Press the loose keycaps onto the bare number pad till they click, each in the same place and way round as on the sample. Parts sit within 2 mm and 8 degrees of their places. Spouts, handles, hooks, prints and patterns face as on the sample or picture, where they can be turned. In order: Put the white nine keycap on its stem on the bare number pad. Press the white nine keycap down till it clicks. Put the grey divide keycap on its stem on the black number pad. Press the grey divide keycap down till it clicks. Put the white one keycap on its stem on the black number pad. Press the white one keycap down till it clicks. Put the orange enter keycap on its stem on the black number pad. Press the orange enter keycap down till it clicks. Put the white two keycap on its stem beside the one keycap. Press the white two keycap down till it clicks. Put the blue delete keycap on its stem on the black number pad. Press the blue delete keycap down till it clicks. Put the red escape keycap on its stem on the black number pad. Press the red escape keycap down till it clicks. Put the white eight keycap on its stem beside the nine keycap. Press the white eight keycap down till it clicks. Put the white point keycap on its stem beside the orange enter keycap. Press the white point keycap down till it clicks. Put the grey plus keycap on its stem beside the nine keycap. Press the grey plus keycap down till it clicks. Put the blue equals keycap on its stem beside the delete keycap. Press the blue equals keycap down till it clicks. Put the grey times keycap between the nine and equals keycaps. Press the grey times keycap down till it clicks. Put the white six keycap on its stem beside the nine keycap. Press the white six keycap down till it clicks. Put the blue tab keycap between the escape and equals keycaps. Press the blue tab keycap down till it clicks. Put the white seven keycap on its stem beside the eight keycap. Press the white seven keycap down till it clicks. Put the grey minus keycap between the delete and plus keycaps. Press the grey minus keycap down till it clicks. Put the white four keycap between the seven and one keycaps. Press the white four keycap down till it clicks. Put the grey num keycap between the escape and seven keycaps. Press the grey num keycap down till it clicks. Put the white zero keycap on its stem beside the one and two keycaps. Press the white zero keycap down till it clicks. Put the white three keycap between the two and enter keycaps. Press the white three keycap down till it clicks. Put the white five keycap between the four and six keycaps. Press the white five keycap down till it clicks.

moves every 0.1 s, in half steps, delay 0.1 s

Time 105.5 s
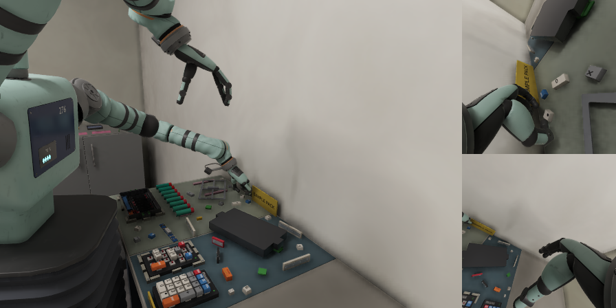C518 R486519404500600500599500511080t513490603i518589604m503590605e460467326 L516621499519595524422500562014t514479591i514441591m505463563e421558513

L499506499
hold
hold
hold
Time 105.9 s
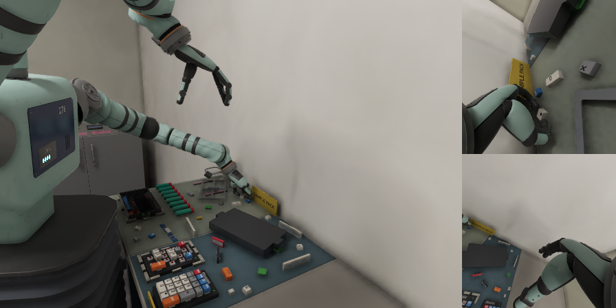C518 R486519404500600500599500511080t513490603i518589604m503590605e460467326 L516624500519595524422500562014t514479591i514441591m505463563e421559513

hold
L500496497501486501500t500497499i500502500
L501498496501474501500t500495499i500504500
L501496496501482499500t500495500i500504501
Lt500497500i500504500
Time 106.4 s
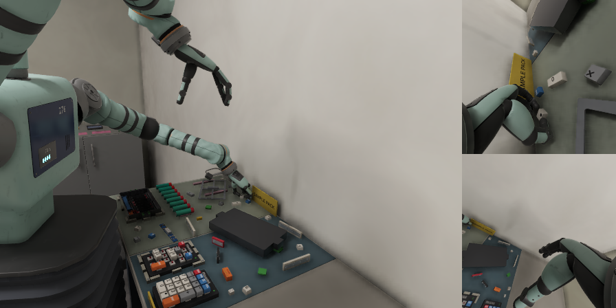C518 R486519404500600500599500511080t513490603i518589604m503590605e460467326 L516624499516595527415500552009t514476590i514444591m505463563e421559512

Li500505500
Lt500499500i501505500
Lt500498500i501505500
Lt500501500i500501500
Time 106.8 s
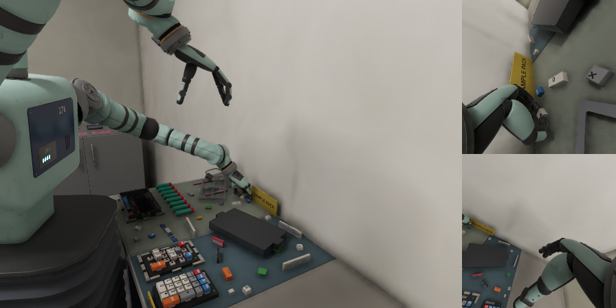C518 R486519404500600500599500511080t513490603i518589604m503590605e460467326 L516624499516595527415500552005t514474591i515449592m505463563e421559512

Lt500500499i500502499m500500499
Lt500498498i500503498m500500497
hold
Lt501496499i501504499m500500497
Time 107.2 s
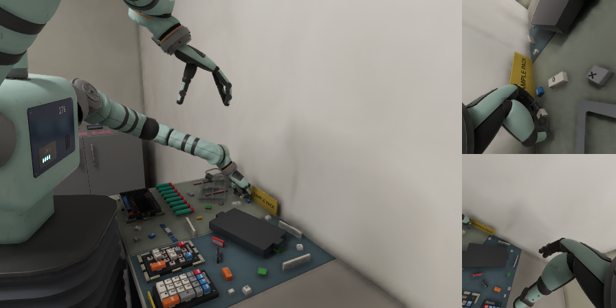C518 R486519404500600500599500511080t513490603i518589604m503590605e460467326 L516624499516595527415500552005t514474590i515450591m505463560e421559512

Lm500500497
L497494497
L497482497m500500497
L497466497
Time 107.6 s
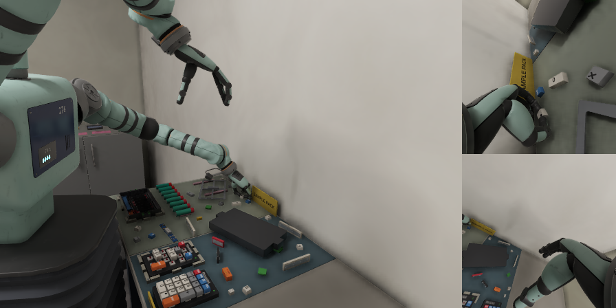C518 R486519404500600500599500511080t513490603i518589604m503590605e460467326 L516622499516595527415500552005t515474590i516450592m505463557e421559513

L497444494500502500500
L491428486500506500500m500500498
L481430468500516500500
L469444449499528501500
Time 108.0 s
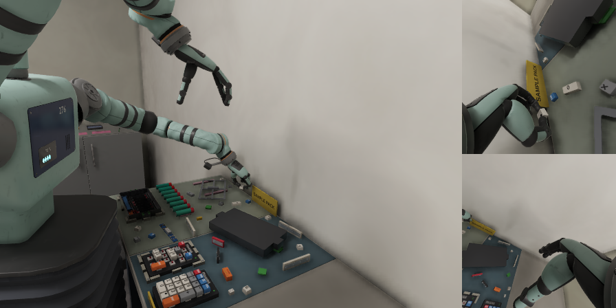C518 R486519404500600500599500511080t513490603i518589604m503590605e460467326 L515611497517595526417500555005t515474590i516450592m505463555e420554516

L458466430499540501500
L450484417499548501500
L445492412499552501500
L442496410499552501500
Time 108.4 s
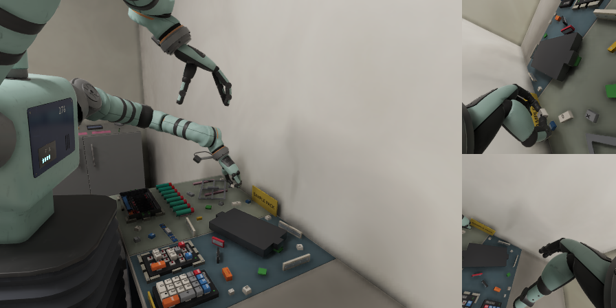C518 R486519404500600500599500511080t513490603i518589604m503590605e460467326 L504605479525595519442499582005t515474590i516450592m505463554e416548519

L444498408499552501500
L444500408499554501500
L444500408499554501500
L445498407499552501500
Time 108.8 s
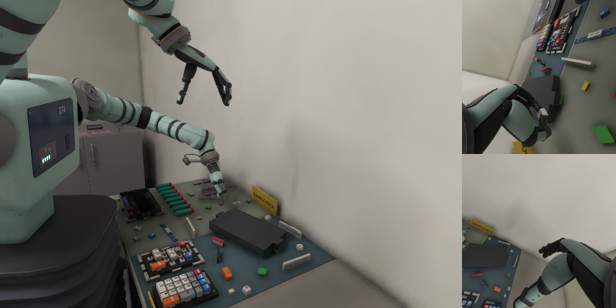C518 R486519404500600500599500511080t513490603i518589604m503590605e460467326 L494605462530595509474499596005t515474590i516450592m505463554e416549519

L446498408499552501500
L446498408497554500500
L445498410499554501500
L445498410500552500500
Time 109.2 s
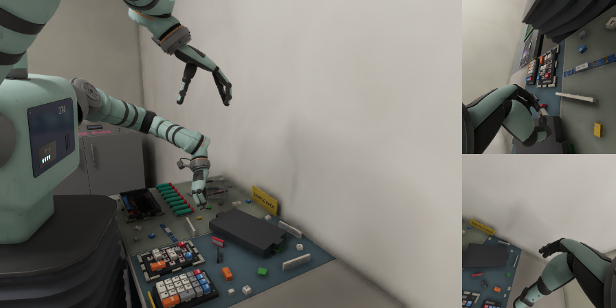C518 R486519404500600500599500511080t513490603i518589604m503590605e460467326 L482605441531595496514500599005t515474590i516450592m505463554e421553516

L445498410499552501500
L446496408499552501500
L446496408500552500500
L447496411500552500500
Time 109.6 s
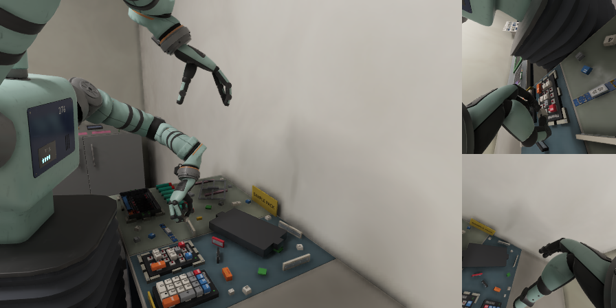C518 R486519404500600500599500511080t513490603i518589604m503590605e460467326 L470605421527595484551499586005t515474590i516450592m505463554e431558508

L448496412499550501500
L451500415500548503500
L458506428501542501500
L466514443500532500500
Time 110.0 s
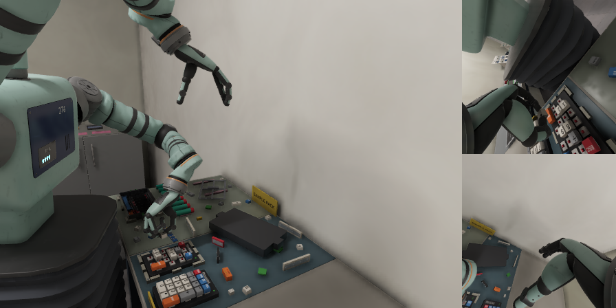C518 R486519403500600500599500511080t513490603i518589604m503590605e460467326 L458606400518595476582500557005t515474590i516450592m505463554e446563490

L478528465497518500500
L487538485500508500500
L494534495500504500500
L499528501
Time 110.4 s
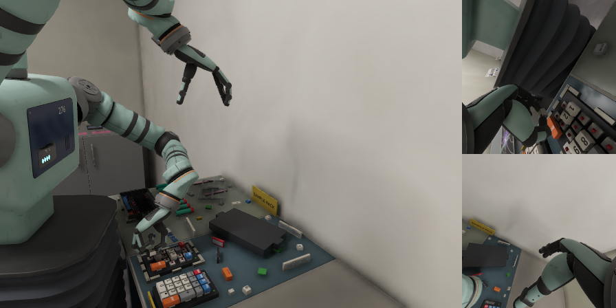C518 R486519403500600500599500511080t513490603i518589604m503590605e460467326 L455613395515595473587500549005t515474590i516450592m505463554e446568484

L499516501
L499506499
hold
hold
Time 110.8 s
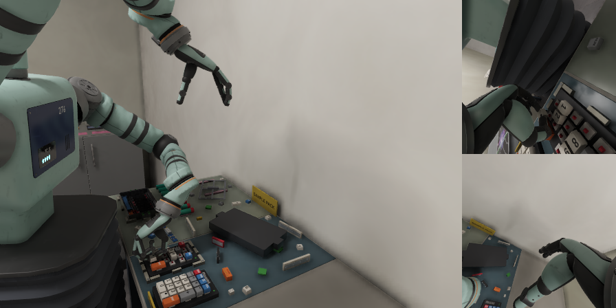C518 R486519403500600500599500511080t513490603i518589604m503590605e460467326 L455616395515595473587500549005t515474590i516450592m505463554e445569483

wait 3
L499498501
hold
hold
L497502500500506500500
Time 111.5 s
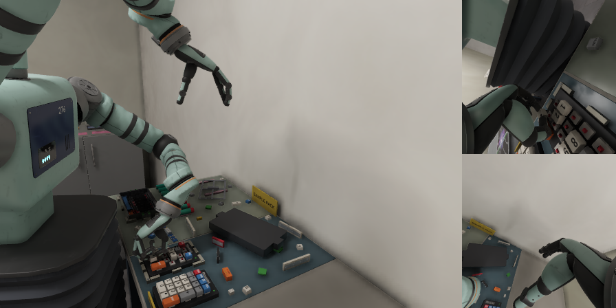C518 R486519403500600500599500511080t513490603i518589604m503590605e460467326 L455616395515595473587500549005t515474590i516450592m505463554e445569484

L497506500500510500500
L499508499500506500500
L500508500
L500506500
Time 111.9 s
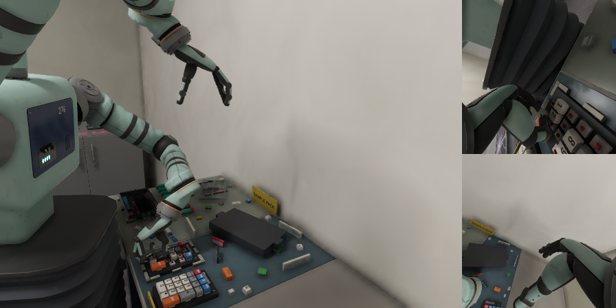C518 R486519403500600500599500511080t513490603i518589604m503590605e460467326 L455618395514595472589500545005t515474590i516450592m505463554e445570483

L499504499
hold
hold
L499498501503500500500t501497499i500503498m500499500
